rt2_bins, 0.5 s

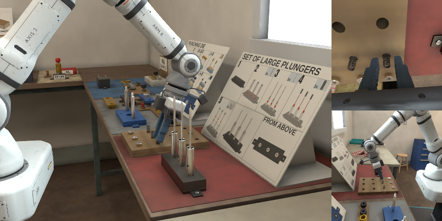R 487 121 39, -37 -7 -93, 19 -98 0, 24. Camera 403 -899 392, 10 96 -26, 99 -11 -2

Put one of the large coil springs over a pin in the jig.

0 128 128 128 128 128 128 255
